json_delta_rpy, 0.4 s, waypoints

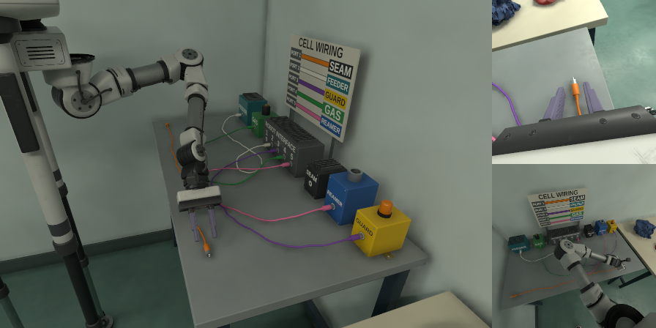R 435 -407 42, -17 -70 -69, -97 22 1, 35. Base. Camera 190 -971 583, 48 74 -48, 85 -53 3

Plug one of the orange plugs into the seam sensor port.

{"arm": {"position": {"x": -1.4, "y": -8.9, "z": -25.6}, "rotation": {"roll": 0.0, "pitch": -0.1, "yaw": 0.1}}}
